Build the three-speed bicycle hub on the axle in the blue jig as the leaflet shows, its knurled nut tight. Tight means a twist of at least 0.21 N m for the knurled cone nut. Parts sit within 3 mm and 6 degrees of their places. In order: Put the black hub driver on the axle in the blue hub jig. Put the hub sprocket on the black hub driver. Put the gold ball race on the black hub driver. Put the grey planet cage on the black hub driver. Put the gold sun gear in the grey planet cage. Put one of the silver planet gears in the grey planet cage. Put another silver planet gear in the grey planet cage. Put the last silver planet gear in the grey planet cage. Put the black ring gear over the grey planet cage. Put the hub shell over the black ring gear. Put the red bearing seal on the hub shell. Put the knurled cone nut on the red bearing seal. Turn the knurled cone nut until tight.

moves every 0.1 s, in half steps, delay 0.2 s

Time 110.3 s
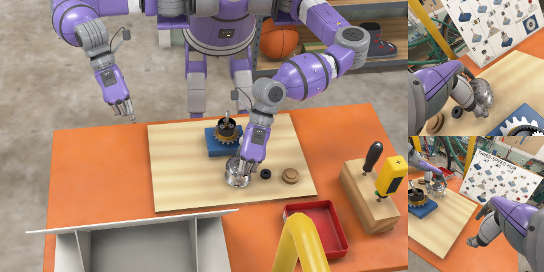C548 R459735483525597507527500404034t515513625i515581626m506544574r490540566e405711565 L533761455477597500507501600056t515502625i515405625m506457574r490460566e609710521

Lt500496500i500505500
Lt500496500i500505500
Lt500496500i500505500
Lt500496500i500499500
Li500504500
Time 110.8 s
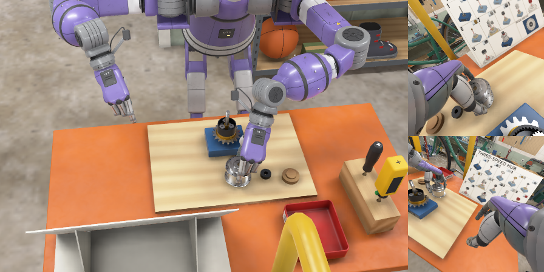C548 R459735483525597507527500404034t515513625i515581626m506544574r490540566e405711565 L533761455477597500507501600045t515495624i515413625m506457574r490460566e609710521

Lt500493500i500508500m500500498r500500497
L500500500t500492500i501511500m500500497
Lt500490500i501511500m500500497r500500497
Lt500490500m500500497r500500497
Lm500500497
L500490500m500500497r500500497
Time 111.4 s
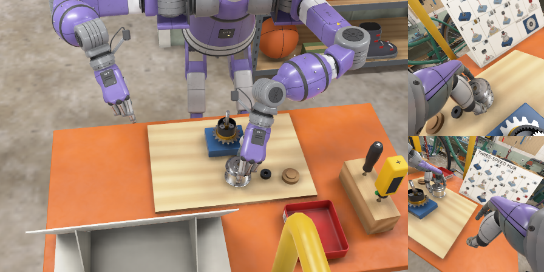C548 R459735483525597507527500404034t515513625i515581626m506544574r490540566e405711565 L533761455477597500507501600043t515494624i515415625m506457571r490460563e609710521

L500478500
L499456503t501490500m500500497r500499497e498474501
L498438507e499462503
L497414516m500500497r500499498e505454507
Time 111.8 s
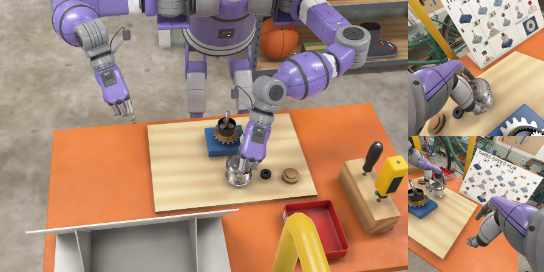C548 R459735483525597507527500404034t515513625i515581626m506544574r490540566e405711565 L533758455477597500507501600043t515494624i515415625m506457567r490460559e609709521

L494404525e503452509
L490400537m500499498r500499499e502446512
L487408549e500448513
L485418560503500501500e503452516
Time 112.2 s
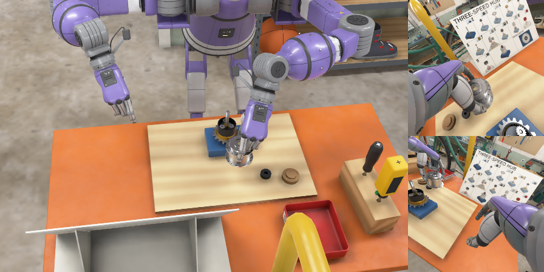C548 R459735483525597507527500404034t515513625i515581626m506544574r490540566e405710566 L532740459477597500507502600043t515494624i515415625m506457564r490458557e609700523

L482424570e504452518
L481448574e503460516
L481466574
L484496558
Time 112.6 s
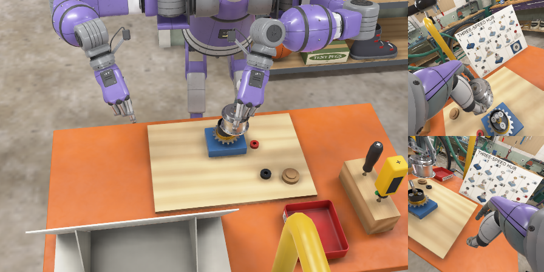C548 R459735483525597507527500404034t515513625i515581626m506544574r490540566e405711565 L528724473477597500507501600043t515494624i515415625m506456563r490458556e610690526

L488520544
L493542523
L498550507
L500552500
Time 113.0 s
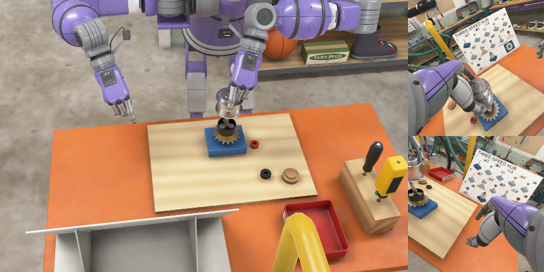C548 R459735483525597507527500404034t515513625i515581626m506544574r490540566e405711565 L525724484477597500507501600043t515494624i515415625m506456563r490458556e611687528

L500546500
L500532500e501510497
L501520502
L500508500
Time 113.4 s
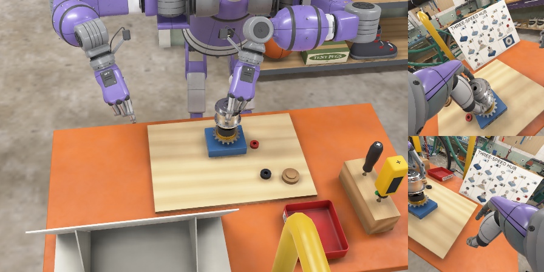C548 R459735483525597507527500404034t515513625i515581626m506544574r490540566e405711565 L525735484477597501507501600043t515494624i515415625m506456563r490458556e612692526

L500502500
hold
hold
Lt502490500m500499499r500499499
hold
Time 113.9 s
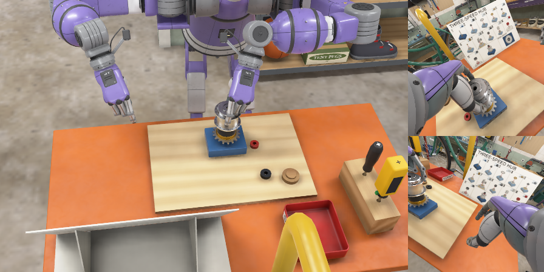C548 R459735483525597507527500404034t515513625i515581626m506544574r490540566e405711566 L525737484477597501507501600043t515494624i515415625m506456563r490458556e612693526

hold
L500500500
L501502502
L501506502
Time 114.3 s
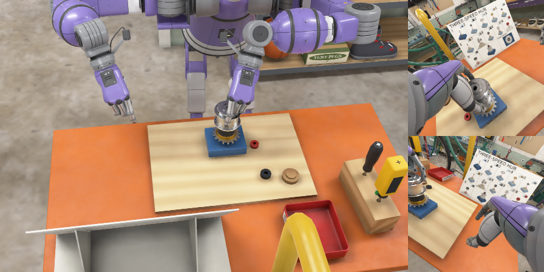C548 R459735483525597507527500404034t515513625i515581626m506544574r490540566e405711566 L525737484477597501507501600044t516494624i515415625m506455562r490457556e612693526

L500508500
L500510500
L500508500
L500504500
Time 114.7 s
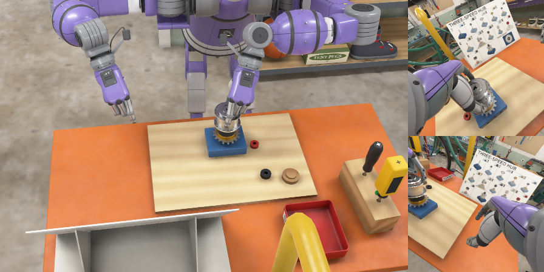C548 R459735483525597507527500404034t515513625i515581626m506544574r490540566e405711566 L525739485477597501507501600044t516494624i515415625m506455562r490457556e612693526

hold
hold
L501504502
L501510502
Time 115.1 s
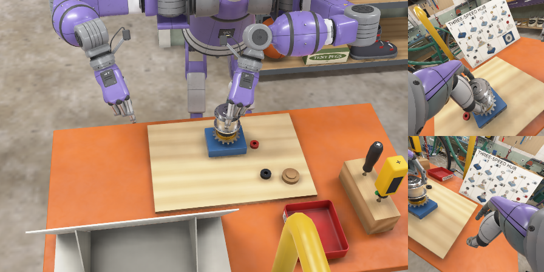C548 R459735483525597507527500404034t515513625i515581626m506544574r490540566e405711565 L525740485477597501507501600044t516494624i515415625m506455562r490457556e612694526

L500516500
L500520500
L500518500
L500516500
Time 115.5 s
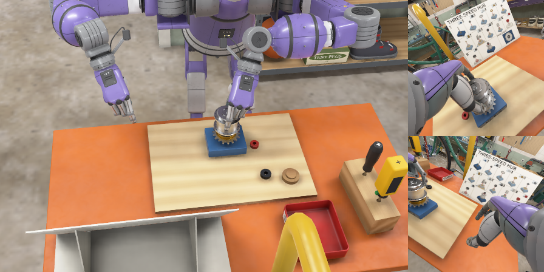C548 R459735483525597507527500404034t515513625i515581626m506544574r490540566e405711565 L525742485477597501507501600044t516494624i515415625m506455562r490457556e612695525

L500512500
L500510500
L500508500
L500506500t500493500i500507500
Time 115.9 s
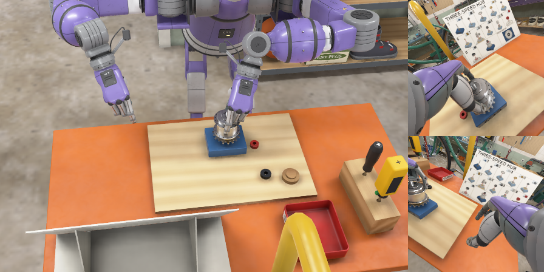C548 R459735483525597507527500404034t515513625i515581626m506544574r490540566e405711565 L525746485477597501507501600044t516494624i515415625m506455562r490457556e612698525

Lt500498500i500502500
Lt500501500i500499500
L500500500500498500500t500501500i500499500
Lt500502500i500498500
Lt500502500i500498500
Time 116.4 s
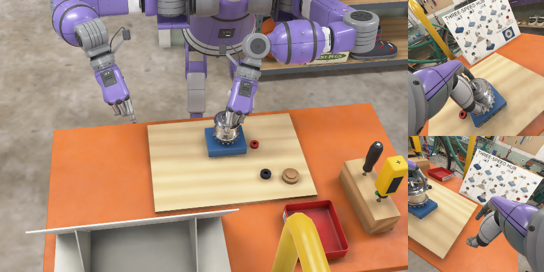C548 R459735483525597507527500404034t515513625i515581626m506544574r490540566e405711566 L525747485477597501507501600046t515495624i515413625m506455562r490457556e612699525

Lt500505500i500494500m500501502r500501502
Lt500507500i500492500m500501506r500501505
Lt500505500i500494500r500501505
Lt500502500m500500506r500501505
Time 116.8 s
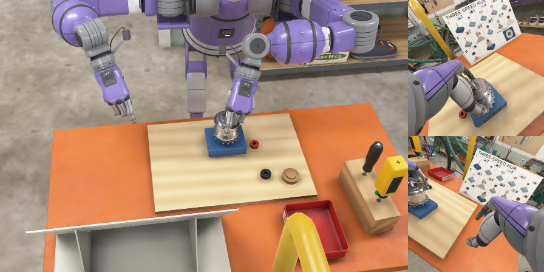C548 R459735483525597507527500404034t515513625i515581626m506544574r490540566e405711566 L525747485477597501507501600052t515499624i515408625m506455563r490457557e612698525

L503500501m500500506r500501505
L508496499r500501504
L518492498499500498500m500501503r500501503
L537492498500500494500e522488516
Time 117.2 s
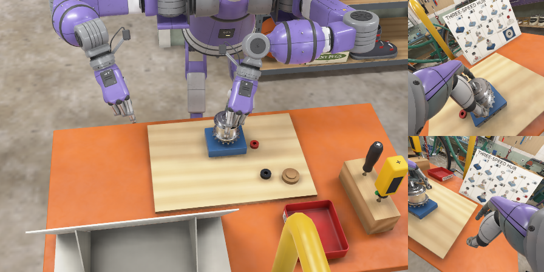C548 R459735483525597507527500404034t515513625i515581626m506544574r490540566e405711566 L525747485477597501507501600057t515503624i515404625m506456572r490459564e612699525

L554500498500502487500m500500501e531486521
L570516499500502483500e538494525
L575534497499500479500t500496500i500503500
L569546497499500479500t500491500i500509500
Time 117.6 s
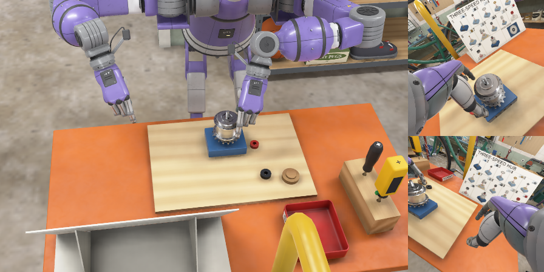C548 R459735483525597507527500404034t515513625i515581626m506544574r490540566e405711565 L534746484483599500507501600057t515503624i515404625m506457574r490460566e617697528

L552552499500500481500t500487500i500512500
L534552499499500485500t500488500i500512500
L517546500499500490500t500488500i500512500
L506534500501500496500t500489500i500511500
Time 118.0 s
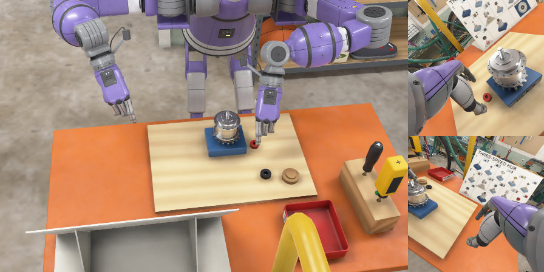C548 R459735483525597507527500404034t515513625i515581626m506544574r490540566e405711566 L548756484497600500507500600041t515492624i515415625m506456574r490460566e624699531

L500522500t500498500i500503500e494506496
L498510501t500494499i501507499m500500497r500500498e495496498
Lt500499500i500502500m500501500r500500501e497498499
Lt500497500m500500501r500500501
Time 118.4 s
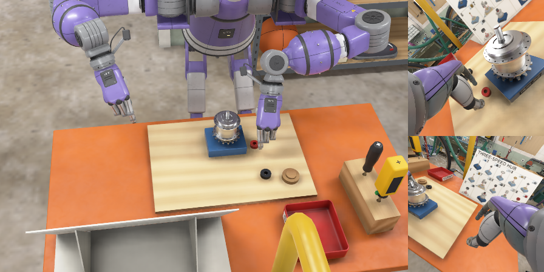C548 R459735483525597507527500404034t515513625i515581626m506544574r490540566e405711565 L549763484500600500507500600027t515482624i515425625m506456574r490460566e623703531

Lt500498500i500503500m500500501r500500501
Lt500499500i499500500m500500501
Lt500497500i500504500m499500500
Lt499500500i500499500m500500501
Lt500501500i500499500
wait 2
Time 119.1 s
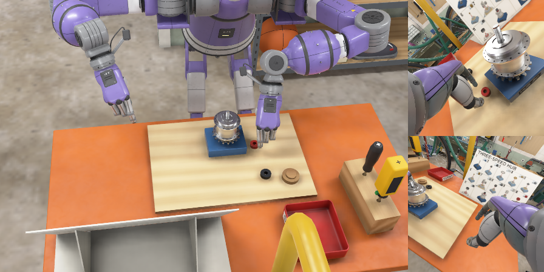C548 R459735483525597507527500404034t515513625i515581626m506544574r490540566e405710566 L549763484500600500507500600020t515478624i515429625m506457574r490460566e623702531

hold
L494506500
L490512501
L485518501
L485520501
L488516502
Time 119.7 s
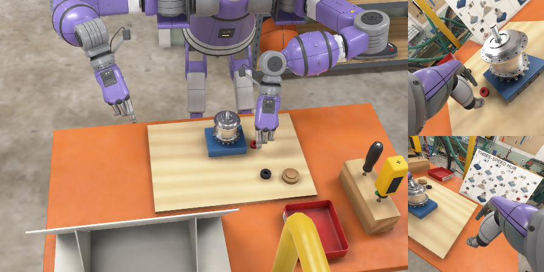C548 R459735483525597507527500404034t515513625i515581626m506544574r490540566e405710566 L548764484500600500508500600022t515479624i515428625m506457575r490460566e622703530

L494512500t500498500i500503500
Lt500495500i500505500
L500502500
Lt500496500i500505500
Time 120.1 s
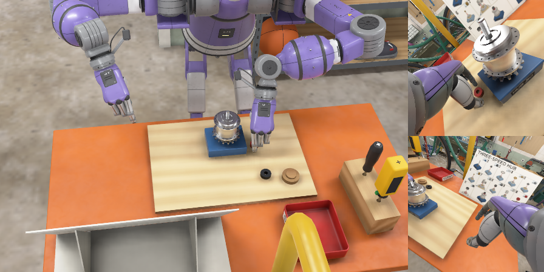C548 R459735483525597507527500404034t515513625i515581626m506544574r490540566e405710566 L546768484500600500507500600021t515479624i515428625m506457575r490460566e620705528

Lt500497500i500505500
Lt500497500i500505500
Lt500496500i500505500
Lt500499500i500502499
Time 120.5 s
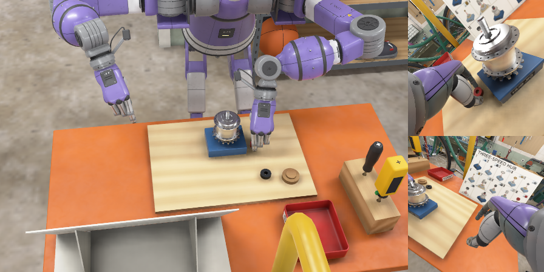C548 R459735483525597507527500404034t515513625i515581626m506544574r490540566e405710566 L546768484500600500507500600013t515474624i515434626m506457575r490460566e620705528

Lt500495499i501506498m500500498r500500499
Lt500494498i501507497m500500497r500500497
Lt500492498i501507498m500500497
Lm500500497r500500497
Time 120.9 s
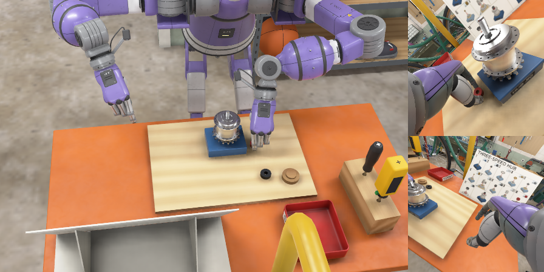C548 R459735483525597507527500404034t515513625i515581626m506544574r490540566e405710566 L546768484500600500507500600012t515473624i515436625m506457574r490460566e620705528

Lm500500497r500500497
Lm500500497
L498490501t502493499m500500497r500500497
L498476501
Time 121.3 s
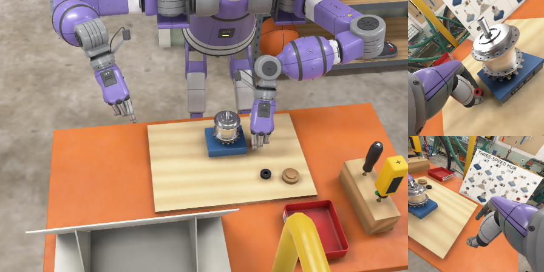C548 R459735483525597507527500404034t515513625i515581626m506544574r490540566e405710566 L546768484500600500507500600011t515472624i516437625m507456570r490460562e620705528

Re500502500 L496452499m500500497r500499498e499468504
L494430500e496456506
L485408501e489446506
L477396500m500499498r500499499e480444503
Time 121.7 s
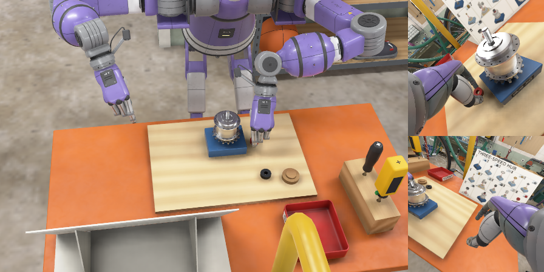C548 R459735483525597507527500404034t515513625i515581626m506544574r490540566e405710566 L546763484500600500507500600011t515472624i516437625m507456567r490459559e620702529

L464396500e468444498
L453400499e456446494
L441418501e445452489
L437438501
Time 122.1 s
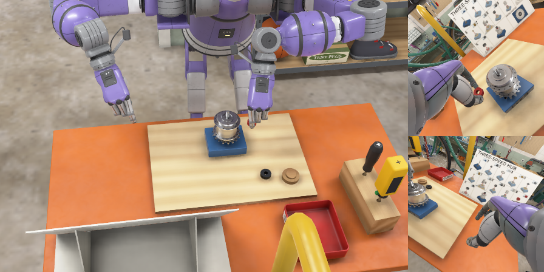C548 R459735483525597507527500404034t515513625i515581626m506544574r490540566e405711565 L541742484500600500507500600011t516472624i516437625m507455564r490458558e616691529

L443472501
L451498500
L472514499
L489516499
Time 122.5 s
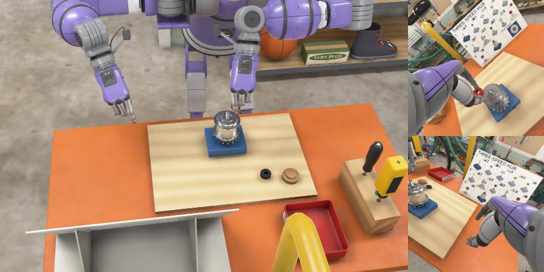C548 R459735483525597507527500404034t515513625i515581626m506544574r490540566e405710566 L528729484500600500507500600011t516472624i516437625m507455564r490458558e604683526

L498512501
hold
hold
hold
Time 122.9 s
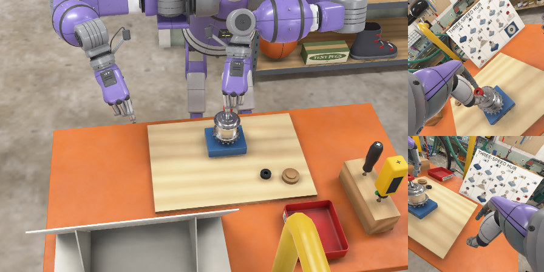C548 R459735483525597507527500404034t515513625i515581626m506544574r490540566e405710566 L525731484500600500507500600011t516472624i516437625m507455564r490458558e601684525

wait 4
L500504500
L500506500
L501508502
L501508502
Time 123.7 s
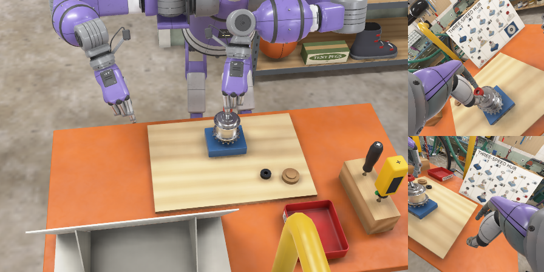C548 R459735483525597507527500404034t515513625i515581626m506544574r490540566e405710566 L524732484500600500507500600011t516472624i516437625m507455564r490458558e601684525

L500508500
hold
L500502500
hold
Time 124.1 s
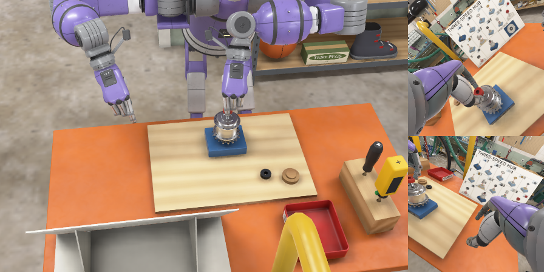C548 R459735483525597507527500404034t515513625i515581626m506544574r490540566e405710566 L525734485500600500507500600011t516472624i516437625m507455564r490458558e601685524

hold
L500504500
L500508500
L500512500
L500514500
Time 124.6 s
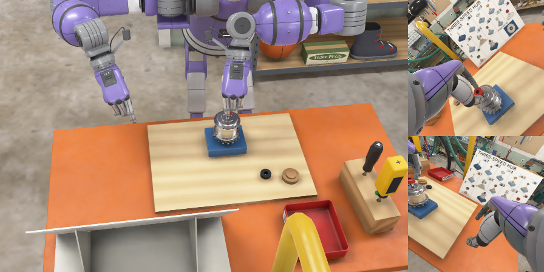C548 R459735483525597507527500404034t515513625i515581626m506544574r490540566e405710566 L525734485500600500507500600011t516472624i516437625m507455564r490458558e601685524

L500514500
L500512500
L499510498
L501510497
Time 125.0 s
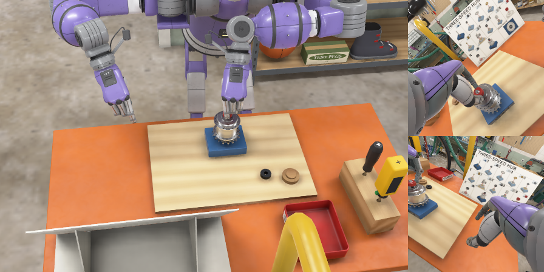C548 R459735483525597507527500404034t515513625i515581626m506544574r490540566e405710566 L525737485500600500508500600011t516472624i515437625m507455564r490458558e601687524

L502508499
L503504501e501492504
L501502502t500492498i500506499e499494503
L497500503
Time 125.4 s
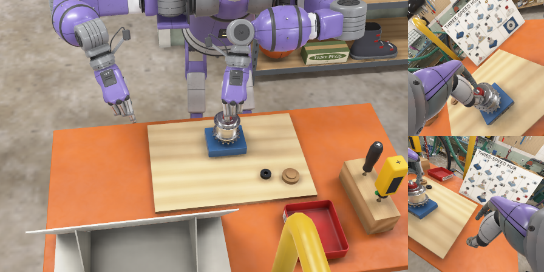C548 R459735483525597507527500404034t515513625i515581626m506544574r490540566e405710566 L525739484500600500507500600011t516472624i516437625m507455564r490458558e602688523

L496502501
hold
hold
L502500499t501495499i501505499
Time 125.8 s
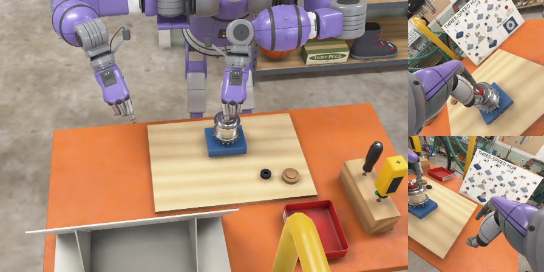C548 R459735483525597507527500404034t515513625i515581626m506544574r490540566e405711565 L524739485500600500507500600011t515472624i515436626m507455564r490458558e601687523

Lt500498500i500502500
Lt500501500i500499500
Lt500501500i500499500
Lt500502500i500498500
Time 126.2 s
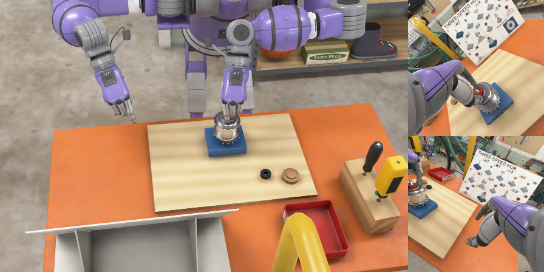C548 R459735483525597507527500404034t515513625i515581626m506544574r490540566e405711565 L525739484500600500507500600012t515472624i515435626m507455564r490458558e601687523

Lt500502500i500498500
Lt500504500i500495500m500500502r500500501
Lt500503500m500502504r500501505
Lm500501507r500501505
Rt500503500i500497500 Lm500500506r500501505
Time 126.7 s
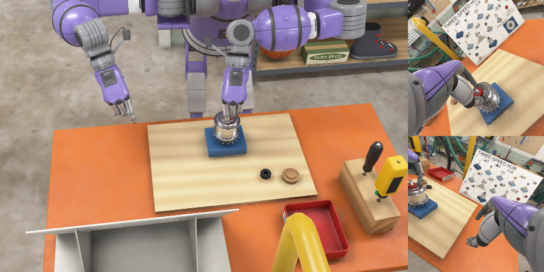C548 R459735483525597507527500404034t515513625i515581626m506544574r490540566e405711565 L525739484500600500507500600018t515476624i515431626m507455565r490458558e601687523

R508500497500498500500t500505500i500495500 L506494500t500506500i500494500m500500505r500501504
R521502493500496500500t500505500i500494500 L517486500t500510500i500491500
R539506484501492502500t500502499i500497499 L534478501499500504500m499500502
R556508478499488504500t501507499i501492499m500500498r500500498 L552472503500500506500r500500501
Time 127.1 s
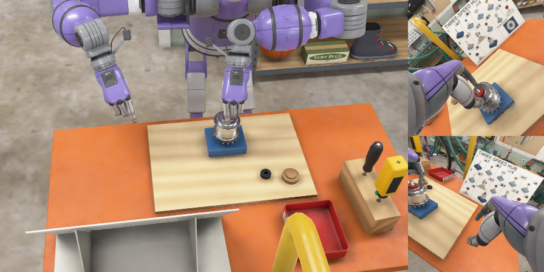C548 R460735483525597507528500404029t515517625i515577626m506544574r490540566e405711565 L525738485500600500507500600023t515480624i515426626m507457573r490460565e602687524

R575512472498482505500t500501500i500498500m500499500r500499500e523476443 L575470508501500508500
R590514467498478505500t500504500i500495500m500500499r500500499 L591474513501500510500
R598514464496472508500t499498500i499503500m500500501r500500501 L601480518502500512500e603518564
R600518465496468508500t500499500 L605488521503500514500e602526575
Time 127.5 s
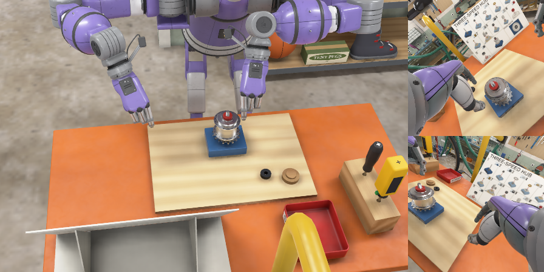C548 R473738478521597509538500407021t515521624i515572625m506543574r490540565e408707556 L538733486495600500508500600033t514486624i515420626m506456574r490460566e613687529

R600518465494466506500 L605494521501500515500e599534584
R598518466494464506500i500501500 L605500523501500515500e588540590
R598520466492464507500 L605506523503500514500e580542597
R596520467492466507500 L600510520503500514500
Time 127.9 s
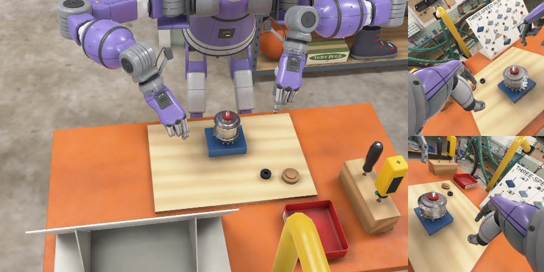C548 R494741470514599510558500419023t515520624i515574625m506543574r490540566e418703539 L559730490485599500508501600033t514487624i515420626m506456574r490460566e635693544

R594522467492466507500 L588514516501500510500
R593524470491464505500 L575514514502500506500
R597526469491464505500e583508441 L561514511501500504500
R599528468491466505500e590506448 L549514506501500504500
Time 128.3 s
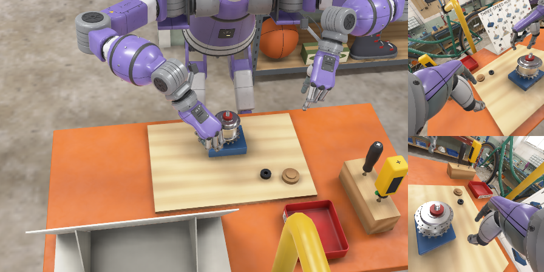C548 R514746463506600508578501437024t515520624i515574625m506543574r490540566e433703523 L579733495476597501508501600033t514487624i515420626m506456574r490460566e649702564

R598530470492470503500 L533512503
R591534475492474503500 L520508502
R579534479494480502500 L507502502
R570534482494486500500 L503500501
